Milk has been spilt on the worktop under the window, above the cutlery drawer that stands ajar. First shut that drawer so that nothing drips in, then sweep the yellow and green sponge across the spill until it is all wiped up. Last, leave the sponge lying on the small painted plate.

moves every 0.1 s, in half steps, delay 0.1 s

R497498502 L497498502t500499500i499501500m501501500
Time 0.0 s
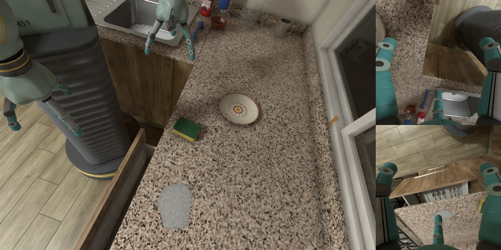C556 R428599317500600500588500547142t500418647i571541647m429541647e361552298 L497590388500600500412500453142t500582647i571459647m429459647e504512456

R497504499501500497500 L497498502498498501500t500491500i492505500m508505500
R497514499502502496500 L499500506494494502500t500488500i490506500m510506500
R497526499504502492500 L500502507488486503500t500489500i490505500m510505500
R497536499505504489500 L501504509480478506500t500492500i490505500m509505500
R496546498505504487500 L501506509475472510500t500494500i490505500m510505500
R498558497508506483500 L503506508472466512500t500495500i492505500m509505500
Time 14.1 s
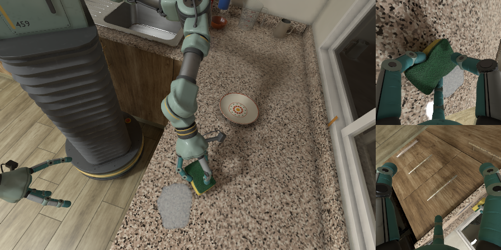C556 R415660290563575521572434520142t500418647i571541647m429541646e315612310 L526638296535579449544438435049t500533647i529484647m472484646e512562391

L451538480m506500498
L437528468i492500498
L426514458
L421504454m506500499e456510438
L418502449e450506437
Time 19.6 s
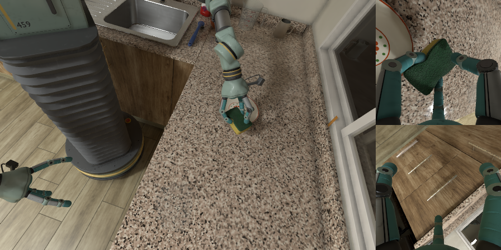C556 R415659290563575521572434520142t500418647i571541647m429541646e315613310 L565629353534579449544439435050t500533647i529484647m471484646e523563450

L544516620i493500499
L539538604
L527552576e491512530
L515554548i493501498e498506508
L508546526m506501499
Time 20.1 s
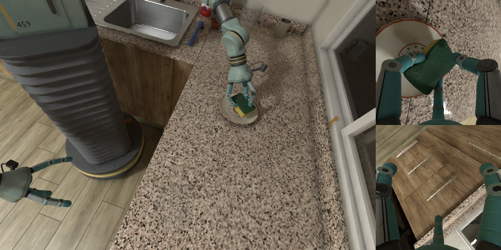C556 R415659290563575521572434520142t500418647i571541647m429541646e315612310 L573635374534579449544439434050t500533647i529483647m471484646e520566463

L503538515
L498524508
hold
hold
L497498502
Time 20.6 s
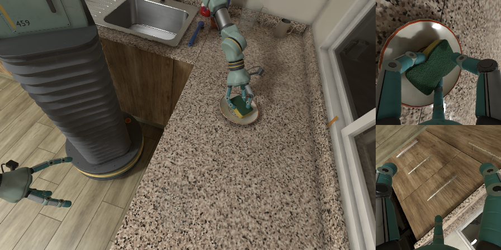C556 R415660290563575521572434520142t500418647i571541647m429541646e315612310 L574641376534579449544438435050t500533647i528483646m471484647e520566462

hold
hold
Li494501499m507501499
hold
Li495501499
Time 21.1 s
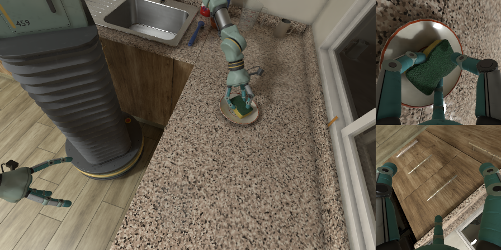C556 R415660290563575521572434520142t500418647i571541647m429541646e315612310 L574642376534579449544439435050t500533647i528484647m471484647e520566462

L494496499m508501498
hold
hold
L497496499
Lm507500498
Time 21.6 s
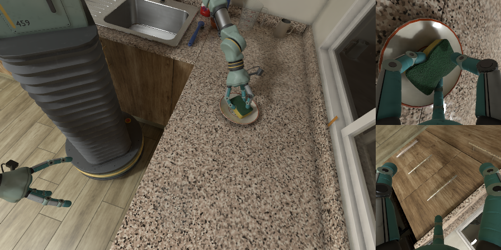C556 R415660290563575521572434520142t500418647i571541647m429541646e315612310 L574642376534579449544439434050t500533647i529484647m471484647e520566462

hold
hold
L498494501t500508500i502496499m499496499
L497492499t500517500i511490499m490491499
L499492498t500523500i520485499m480485499
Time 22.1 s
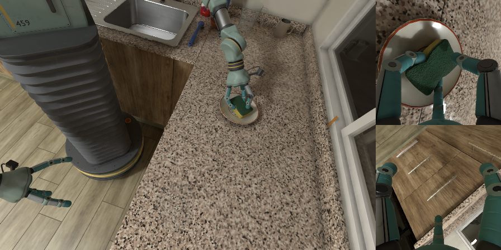C556 R415660290563575521572434520142t500418647i571541647m429541646e315612310 L574642376534579449544439434052t500534647i530483647m471483646e520566462

L499492498t500518500i521485498m480486499
L499492498m483490499
L499490498i505499500m494499500
L499490498i501502501m500503501
L499490498i499503502
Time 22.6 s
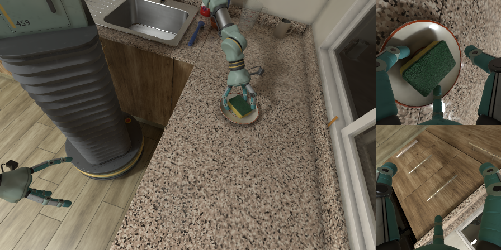C556 R415660290563575521572434520142t500418647i571541647m429541646e315612310 L574641376534579449544439434104t500558647i552468645m448468646e520566462

L499490498
L499488498
L497478499
L495466503i499500500
L491444508
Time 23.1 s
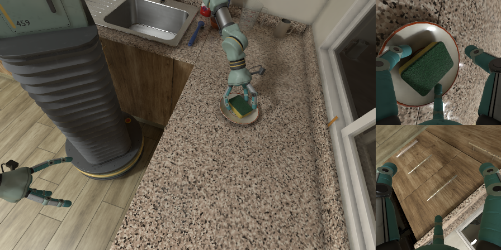C556 R415660290563575521572434520142t500418647i571541647m429541646e315612310 L575639375534579449544439434101t500558647i551471647m450471647e520566462

L487426516
L481406525
L475396534
L470396537
L470404537
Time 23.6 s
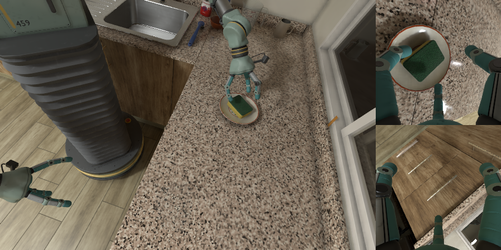C556 R415659290563575521572434520142t500418647i571541647m429541646e315612310 L572624379535579449544438435100t500558647i550471647m450471647e517565471

L475422531
L481440525
L487462516
L491478508
hold
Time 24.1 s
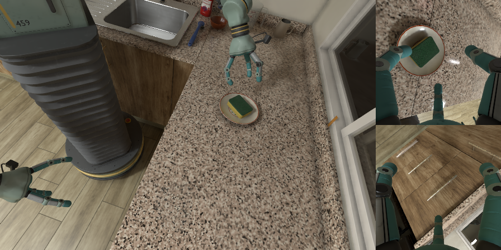C556 R415659290563575521572434520142t500418647i571541647m429541646e315612310 L569612384535579449544438435100t500558647i550471647m450471647e515566476

hold
hold
hold
hold
hold
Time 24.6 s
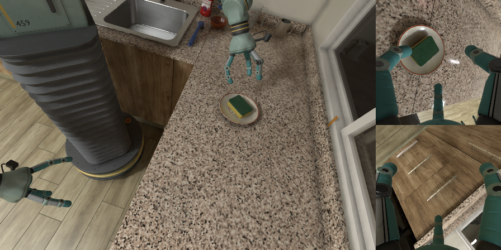C556 R415659290563575521572434520142t500418647i571541647m429541646e315612310 L568611384534579449544439434100t500558647i550471647m450471647e515566477

hold
hold
hold
hold
hold
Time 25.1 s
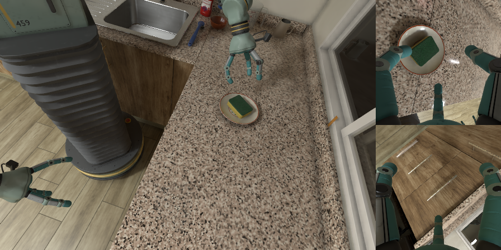C556 R415660290563575521572434520142t500418647i571541647m429541646e315612310 L568611384534579449544439435100t500558647i550471647m450471647e515566477

hold
hold
hold
hold
hold
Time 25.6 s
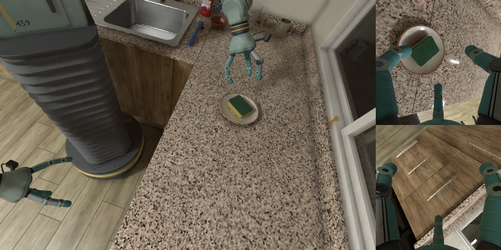C556 R415660290563575521572434520142t500418647i571541647m429541646e315612310 L568611384534579449544439434100t500558647i550471647m450471647e515566477

done
